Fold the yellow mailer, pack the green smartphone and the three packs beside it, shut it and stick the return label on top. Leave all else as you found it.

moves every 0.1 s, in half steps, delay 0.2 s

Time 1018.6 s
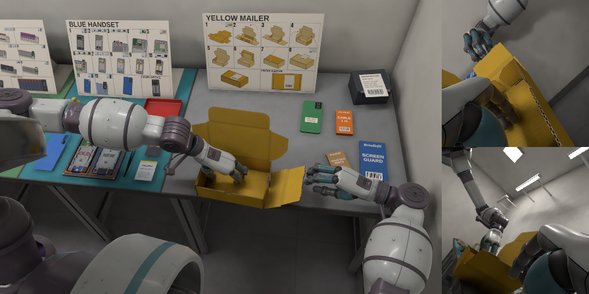C553 R550729387426559532445419523024t521536653i530580655m506580654e552707273 L481738403506598517403502523058t521481653i530403655m506402655e344658411

R467488517498484496500t500499500i500501500m500502500 Li502491501
R453484516t500497500i500503500m500504500
R445482517496496496500
R443480519t500495500i500505500m500505500e495506492
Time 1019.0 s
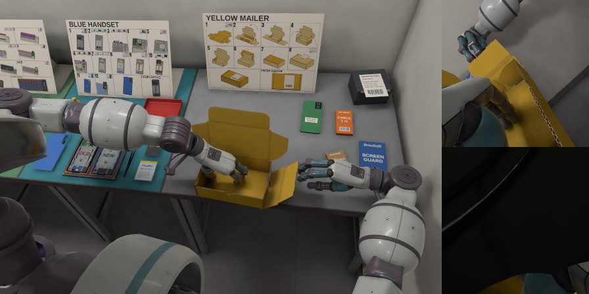C553 R543725389423560523442420516030t521533653i530583655m506585654e552706280 L481738403506598517403502523058t522482653i530404655m506402655e344658411

R447482519t500499500i500501500m499502501e493506493 Li501490501
R447496517t500496500i500503500m499505501e486512495 Lt501504500
R447504517t500494500i500506500m500508500e482516498
R447514517t500490500i500509500m500512500e480518500
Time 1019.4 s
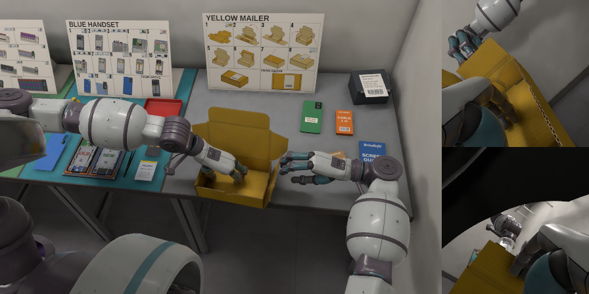C553 R531722393424562521440421517037t521530653i530586655m505588655e550708279 L481738403506598517403502523058t522481653i530403655m506402655e344658411

R449522516500500498500t500499500i500501500m500503500e478516502
R455526516499500492500t500499500i500501500m500501500e486510501 Lt501504500
R461524513497500486500t500498500i500503500m500501500
R471522509494502478500t500497500i500506500m500501500 Li501490500
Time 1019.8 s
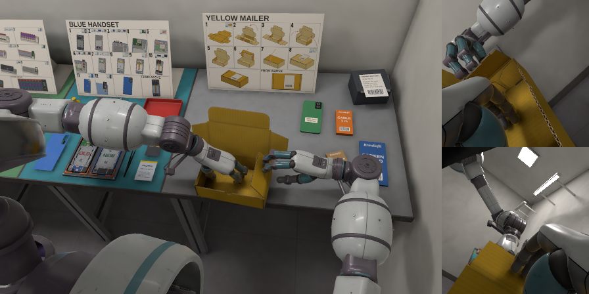C553 R520725396426564521438423517048t521524653i530590654m505595655e547711279 L481738403506598517403502523058t522482653i530403655m506402655e344658411

R481516508491502471500t501500500i500502500m500497500
R489512507491500469500t500502500i500499500m500495500
R493512507491500471500i500497500m501495500
R492514505491500471500t500507499i500497500m500499500
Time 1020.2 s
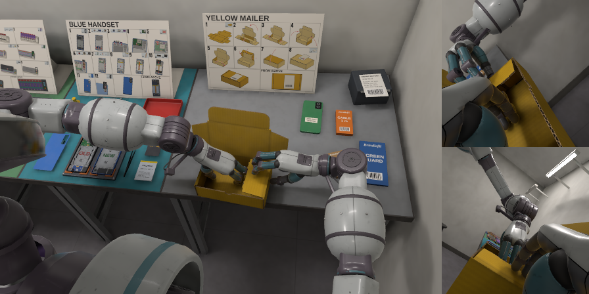C553 R515729397440578517425437521051t521522653i530594654m506595654e550708278 L481739403506598517403502523058t521481653i530402654m506404655e344658411

R494512504492500473500 Li502491501
R498508502495500484500t500507499i500497500m500499500
hold
hold
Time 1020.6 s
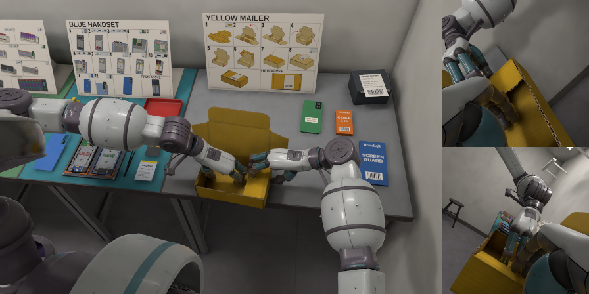C553 R514731397455588513415453524045t521527653i530592654m506593654e554705279 L481738403506598517403502523059t522482653i530402654m506402655e344658411

Ri500498500m500498500
R500504504500500498500i500497500 Lt501503501
R500506504497500488500m500498499
R498510504494500478500t501505499m500498499 Li501491502
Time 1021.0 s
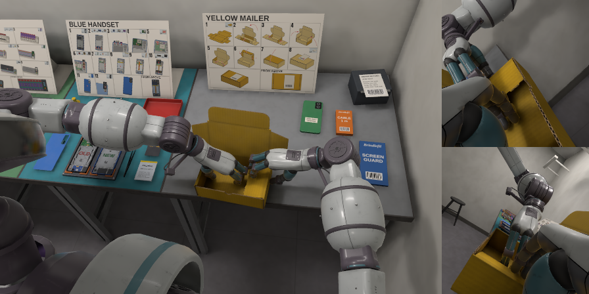C553 R514731397456589513415454524044t521527653i530591655m506592655e554705279 L481738403506598517403502522059t521482653i530403654m506402655e344658411

R498512502494500474500t501505500
R500514502494500474500i500498499m500498500
R502514502492500477500i500497499m500499500
R504512502492500479500i500496500
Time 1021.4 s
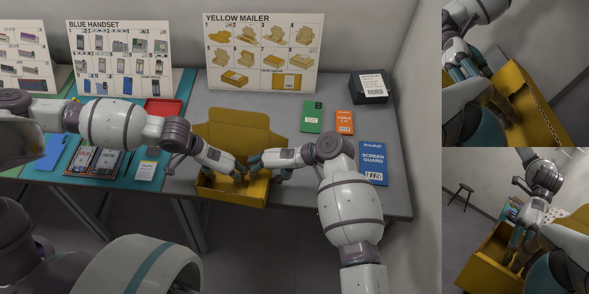C553 R515733397472596509408471526038t522531653i530589654m506590654e558701280 L481738403506598517403502523059t521482654i530403655m506402655e343658410

R504512502494500478500t500502500i500497500m500499500 Li501490500
R506510503494500480500t500503499
R506508501494500482500m500498501 Lt501502500
R506506501497500486500t500502500i500498500
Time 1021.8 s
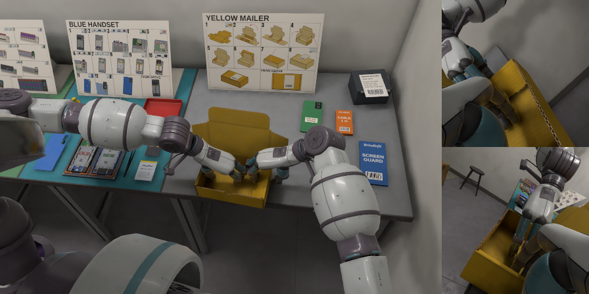C553 R516735397488599503405487527034t522533653i530587654m506589654e560698283 L481738403506598517403502523059t521482654i530403655m506402655e344658411

R504504504497500488500t500501500m500499500 Li502491500
R504502502497500490500t500501500i500497500m500499499
R504504502497500492500t500502500m500498500
R504504502m500498500
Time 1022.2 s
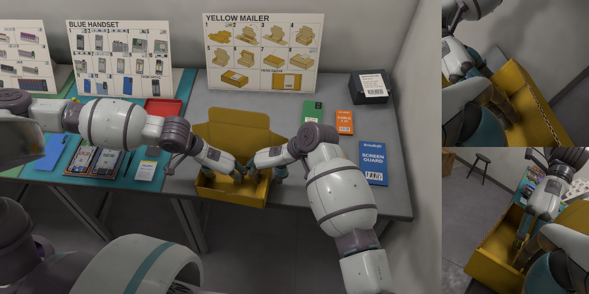C553 R516735397497600501404497527031t522536652i530587654m506588654e561696285 L481738403506598517403502523059t522481653i530402655m506402655e344658411

R502502502500500496500 Lm500500499
R502502502500500498500t500502500i500496500m500498500
R504502502501498508500
R506502501503498516500t500502499i500496499m500498499 Li501492501
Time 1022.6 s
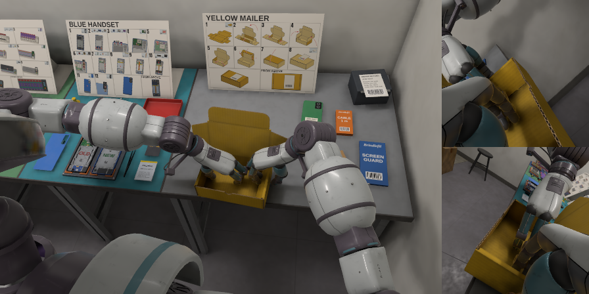C553 R517735396500600501404499528028t522537652i530586655m506586654e562696285 L481738403506598517403502522058t522482653i530402654m506404654e344658411

R508502501506500518500t500503499i500495498m500497499
R506502501503500514500t500504499i500494498e501500488 Lt500502500i501493501
Rt500504500m500497500
R504502502500500502500t500504500
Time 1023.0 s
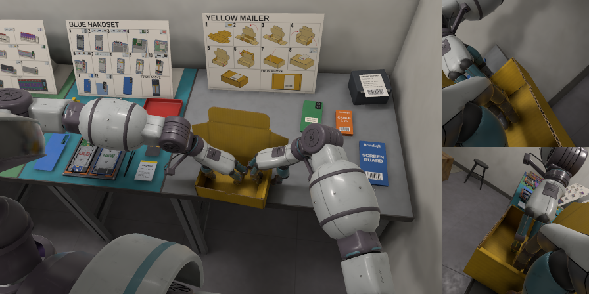C553 R517735396488599503404488527022t522541651i530583654m506584654e561697283 L481738403506598517403502522059t521482653i530402654m506403654e344658411

R504504502t500504499i500495499
R502502502t500505499i500493499m500497499 L502502502500500500500t500501500
Rt500505499i500493499m500496499
Rt500506498i500492499 Lt500499500i501498500
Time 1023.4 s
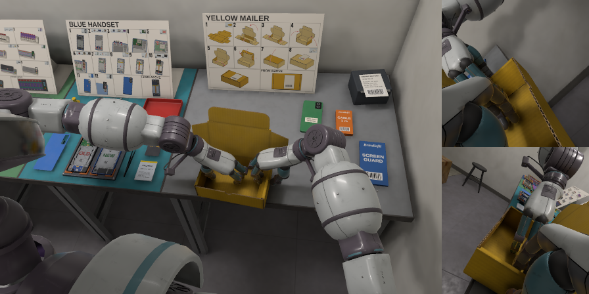C553 R517735396488599504405487527018t522543651i530581654m506583654e561696282 L481738403506598516403502522061t521482653i530399655m506403654e343658410

Rt500508497i500492498m500496499 Li499505499
Rt501510497i500491498m500496499 Li499506499
Rt501511497 Li499500500
R500504498t501512497i499491498m500496499 Lt501491499i500503500m500503500
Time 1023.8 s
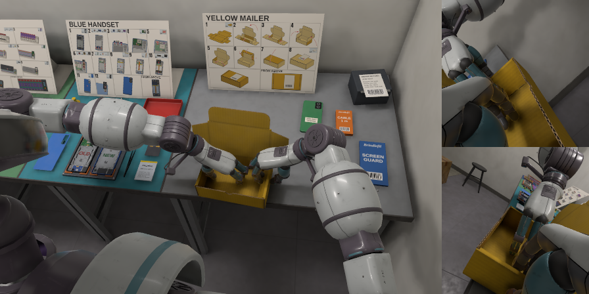C553 R517735397488599504405487527017t522543651i530580654m506581654e561696283 L481738403506598517403502522060t521482653i530400654m506403654e344658410

R500506496500500502500t501514496i499490497m500495499 Lt501484498i500507499m500505499
Rt501515496i499489497 Lt500502500i500503500m500499501
Rt502516495i500488497m501494498 Li500501500
R498506498 Lt499510501i500498501m500497501
